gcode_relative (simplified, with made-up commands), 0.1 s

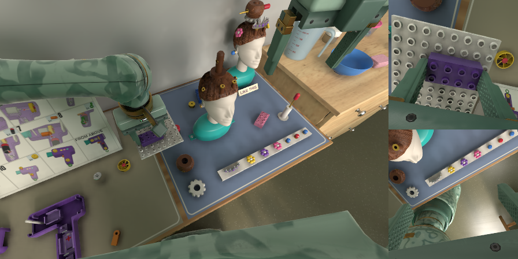R 389 -240 352, 0 0 -100, 0 -100 0, 110. L 424 75 125, 2 0 -100, -32 95 0, 63. Base. Head -9 57. Camera 157 -11 546, 53 -8 -84, -15 -99 0

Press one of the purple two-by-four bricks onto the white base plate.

T2 G91 G1 X-22.2 Y7.6 Z-0.3 A0.0 B0.0 C0.0 S52.6
